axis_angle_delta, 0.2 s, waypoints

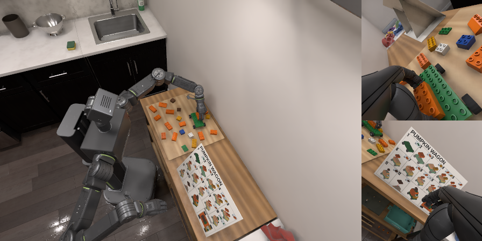R 358 -340 1061, 0 0 -100, 91 42 0, 81, tips 13 -10 103, 18 89 104, 3 90 105, -11 90 102, -24 88 86. L 559 344 882, 0 0 -100, -38 93 0, 57, tips 12 -3 104, 20 -72 105, 5 -73 105, -9 -36 47, -18 -35 43. Base. Camera 480 -497 2068, -4 55 -83, 99 10 2

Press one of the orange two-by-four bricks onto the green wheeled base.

right position: 0.1 0.0 0.0; rotation: -0.72 0.70 0.01 0.1; thumb: 0.0 0.0 0.0
left position: -0.1 0.2 -1.7; rotation: -1.00 0.04 -0.05 0.6; gripper: 4.3; thumb: 0.3 -3.9 -0.8; index: -0.2 2.0 -0.3; middle: 0.0 1.7 -0.3; ring: 0.0 0.0 0.0; little: 0.0 0.0 0.0
base: 0.0 0.0 0.0
